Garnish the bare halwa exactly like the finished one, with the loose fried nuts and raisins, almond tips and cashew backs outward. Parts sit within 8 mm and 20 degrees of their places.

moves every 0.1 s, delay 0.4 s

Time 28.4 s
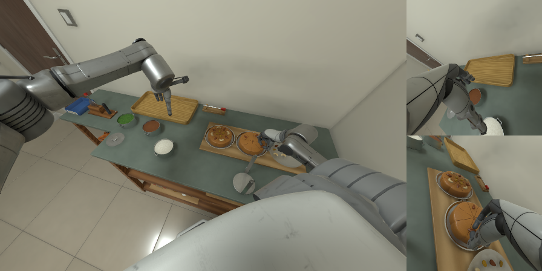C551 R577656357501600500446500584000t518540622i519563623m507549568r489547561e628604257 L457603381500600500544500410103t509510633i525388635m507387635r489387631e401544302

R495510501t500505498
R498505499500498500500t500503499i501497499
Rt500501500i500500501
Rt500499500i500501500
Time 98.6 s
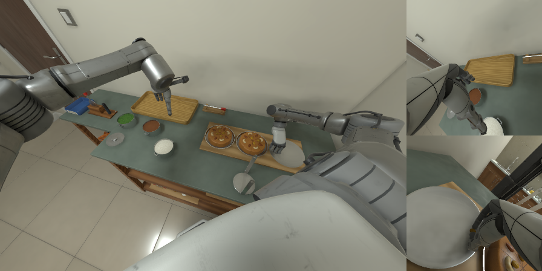C551 R605670358500600498484498401000t518539623i519563624m507547580r489543571e624578313 L457603381500600500544500410103t509510633i525388635m507387635r489387631e401544301

R500492499m500500497r500500497
R499484499m500500497r500500497
R499480498
R500484498t500506498m500500497r500501497
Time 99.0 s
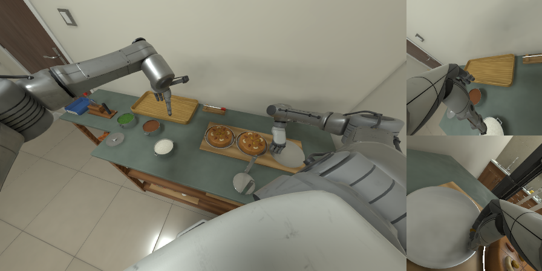C551 R605671358500600498484498401000t518539622i519562623m507547577r489544569e624578313 L457603381500600500544500410103t509510633i525388635m507387635r489387631e401544301

R500493498500499500500
Rt500506498i501495498m500500497r500501497
hold
R499497499t500505498m500501497r500501498
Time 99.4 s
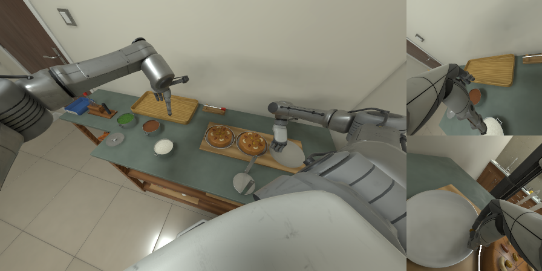C551 R605665358500600498484498401000t518540622i519561623m507547574r489544565e626573312 L457603381500600500544500410103t509510633i525388635m507387635r489387631e400544301

R495487500
R489476502500499500500
R478475505499498500500t500505498m500501499r499501499
R468482507499497500500
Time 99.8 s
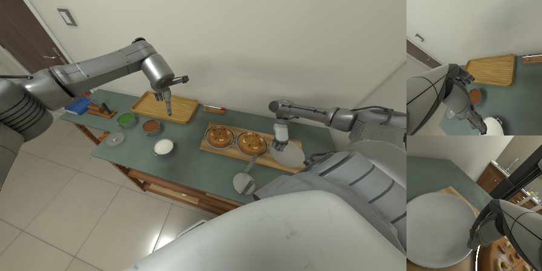C551 R605664358500600498484498401000t518541622i519562623m507547570r489545562e626573312 L457603381500600500544500410103t509510633i525388635m507387635r489387631e400544301

R463490509499497500500
R461496510499497501500
R461499511499497501500e478514521
R461500510499497500500e477508523
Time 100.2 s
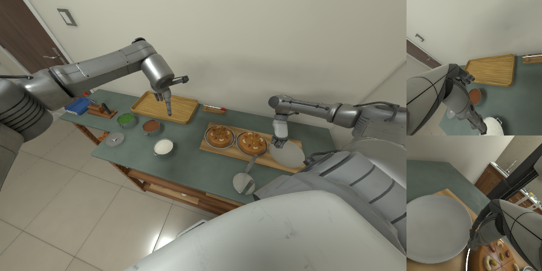C551 R599656360500600498486498401000t518541622i519561623m507548568r489546561e625570315 L457602381500600500544500410103t509510633i525388635m507387635r489387631e400544301

R462503510499497500500e475510523
R464508508499497500500e474512522
R473512506e478510517
R483513504500498500500e483509511
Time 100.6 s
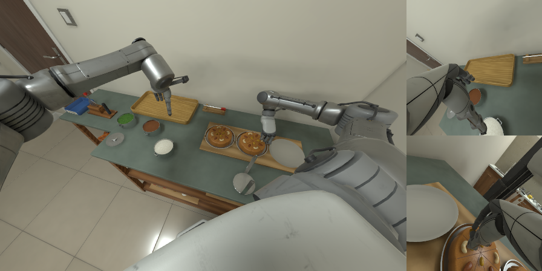C551 R583655365500600496491496400000t518541622i519561623m507549568r488546560e617575322 L457603381500600500544500410103t509510633i525388635m507387635r489387631e400544301

R493511501e489509506
R497508499t500504499i500496499e493507503
Rt500501500i500499500
Rt500499500i500501500
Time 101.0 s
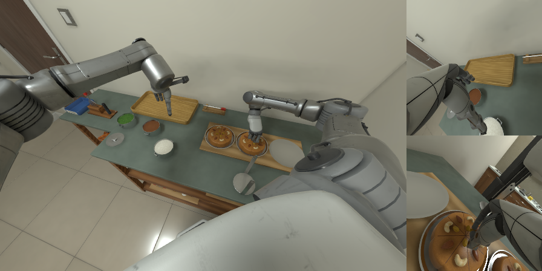C551 R571659369500600494494494400000t518541622i519561623m507549568r488546560e610579329 L457603381500600500544500410103t509510633i525388635m507387635r489387631e401544301

hold
Rt500499500i500501500
Rt500499500i500501500
Rt500497500i500503500
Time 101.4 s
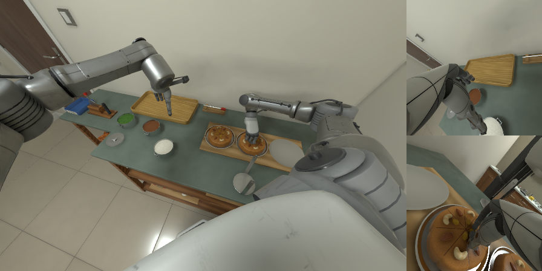C551 R569662369500600494496494400000t518540622i519562624m507549568r488546560e608580330 L457603381500600500544500410103t509510633i525388635m507387635r489387631e401544301

hold
Ri500501500m500499503r500499503
Rt500499500m500499507r501498506
R499498499t500499500i499500500m500498508r501497507
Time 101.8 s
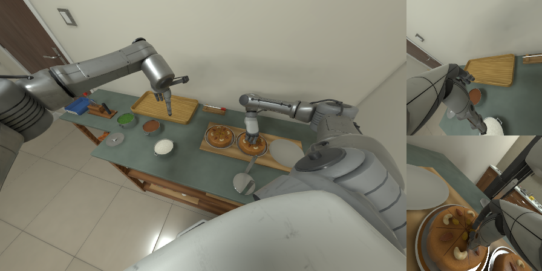C551 R569662369500600495495495400001t518539622i519563624m507549568r488546560e608580330 L457603381500600500544500410103t509510633i525388635m507387635r489387631e401544301

R499492499m500499507r500498507
R500487499m500500502
R500489498m500500502r500500503
Rm500500502
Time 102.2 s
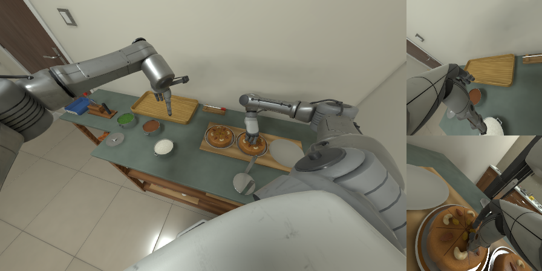C551 R569662369500600495495495400003t517537622i519565624m507548571r489545563e608580330 L457603381500600500544500410103t509510633i525388635m507387635r489387631e401544301

hold
R500499499m500501502
R500496499
R499485498501500500500
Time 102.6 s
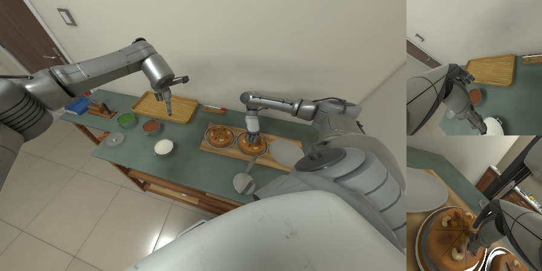C551 R569659369500600495496495400004t517536622i518565624m507546577r489543571e609578330 L457603381500600500544500410103t509510633i525388635m507387635r489387631e401544301

R497472496t500498500i500502500
R492462493502500500500t499495500i499505500
R485458489t499492500i499508500
R476461483501500500500t499490500i499510500
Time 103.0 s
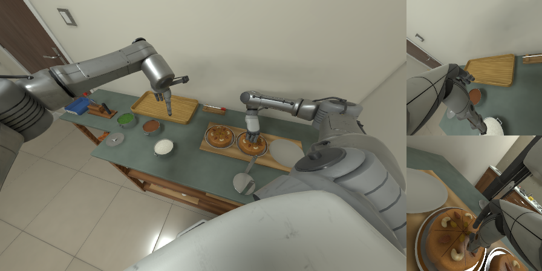C551 R569657369500600495495495400004t517536622i518565624m507547580r489543571e610577330 L457603381500600500544500410103t509510633i525388635m507387635r489387631e401544301

R469467478501500501500t498489500i499511500
R466478476501500501500t498489502i499511502
R467486477501500500500t498491503i499508503
R472494481
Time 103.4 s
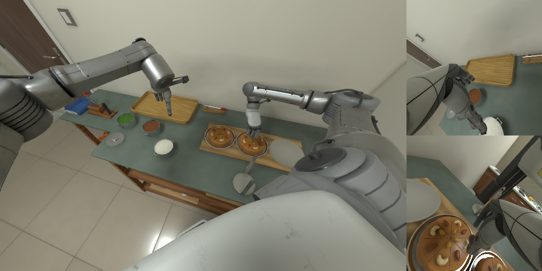C551 R563641366500600498496498400016t516528622i517574624m507547580r489543571e614568329 L457603381500600500544500410103t509510633i525388635m507387635r489387631e400544301

R480497486501501501500
R489499492
hold
hold
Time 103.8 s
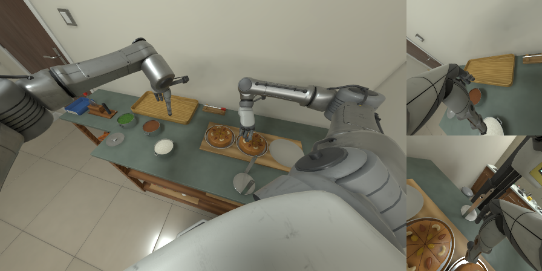C551 R551635357501600500496500400033t514517625i516585626m507547580r489543571e613568330 L457603381500600500544500410103t509510633i525388635m507387635r489387631e401544301

hold
R509499503500502500500t500502498i500499498
R520499508499505500500t501505497i500495497
R530498513499507500500t502508497i501492497
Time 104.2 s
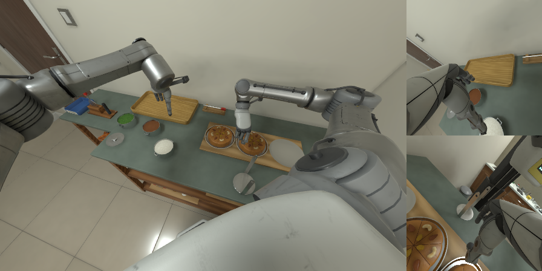C551 R548635356500600500495500400034t514516625i516585627m507547580r489543571e613568330 L457603381500600500544500410103t509510633i525388635m507387635r489387631e401544301

R534501515500508500500t501509499i501490499
R530516513500509500500t501507500i501490500e506498494
R522532509500509499500
R519537508500508499500t501504500i501495500
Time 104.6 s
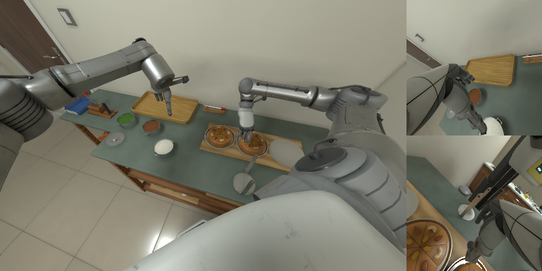C551 R555635359500600499489499401027t515521623i517581624m507547580r489543571e616565328 L457603381500600500544500410103t509510633i525388635m507387635r489387631e401544301

R521533509500508500500t501504500i501496500
R527519511500509500500t501505500
R532506513501509499500t500502499i500498499
R528499511501508499500t500505498i500495498m500500498r500500498
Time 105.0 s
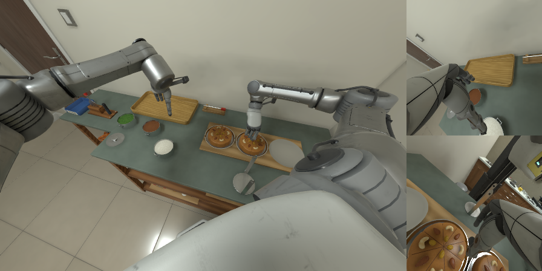C551 R566646364500600498477498403015t516528623i518571624m507547580r489543571e617568325 L457603381500600500544500410103t509510633i525388635m507387635r489387631e400544301

R520498508500506500500t500502500i499500500m499500500r500500501
R510498504i500501501r500500501
hold
Rm500500501
